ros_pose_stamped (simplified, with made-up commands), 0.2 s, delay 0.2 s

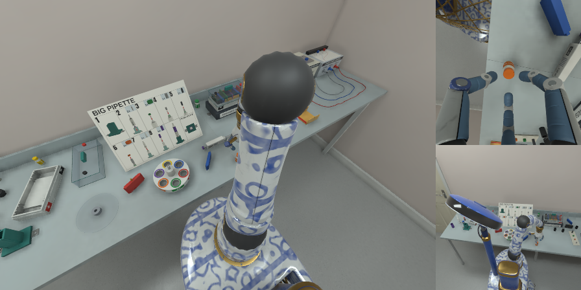R 338 -208 897, 1 -1 -100, 95 -31 1, 45, tips 0 -31 146, 26 15 147, -26 15 146. Base. Camera 5 112 1496, 53 -32 -78, -52 -86 0
pose: {position: {x: 0.3380, y: -0.2085, z: 0.8970}, orientation: {x: 0.808, y: 0.589, z: 0.002, w: 0.005}}
gripper: {position: 0.0445}
thumb: {thumb_x: 0.0000, thumb_y: -0.0305, thumb_z: 0.1465}
index: {index_x: 0.0262, index_y: 0.0148, index_z: 0.1468}
middle: {middle_x: -0.0259, middle_y: 0.0154, middle_z: 0.1463}
base: {forward: 0.0000, left: 0.0000, turn_left: 0.000}

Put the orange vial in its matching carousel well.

pose: {position: {x: 0.3397, y: -0.2070, z: 0.8672}, orientation: {x: 0.808, y: 0.589, z: 0.001, w: 0.005}}
gripper: {position: 0.0287}
thumb: {thumb_x: 0.0000, thumb_y: -0.0221, thumb_z: 0.1455}
index: {index_x: 0.0167, index_y: 0.0098, index_z: 0.1443}
middle: {middle_x: -0.0182, middle_y: 0.0105, middle_z: 0.1448}
base: {forward: -0.0001, left: 0.0002, turn_left: 0.000}
